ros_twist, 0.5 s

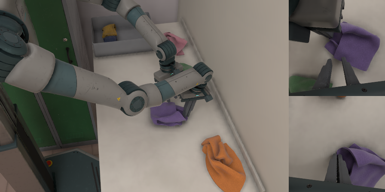R 680 -123 17, -15 4 -99, -99 0 15, 3. L 638 -35 55, 9 -15 -98, -96 -27 -5, 30. Base. Camera 257 -855 1029, 20 65 -73, 95 -30 -1

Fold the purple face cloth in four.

right_twist: {linear: {x: -0.006, y: -0.002, z: 0.063}, angular: {x: 0.14, y: -0.37, z: 0.00}}
right_gripper: {position: 0.000}
left_twist: {linear: {x: 0.000, y: 0.000, z: 0.000}, angular: {x: 0.00, y: 0.00, z: 0.00}}
left_gripper: {position: 0.030}
cmd_vel: {linear: {x: 0.000, y: 0.000}, angular: {z: 0.000}}
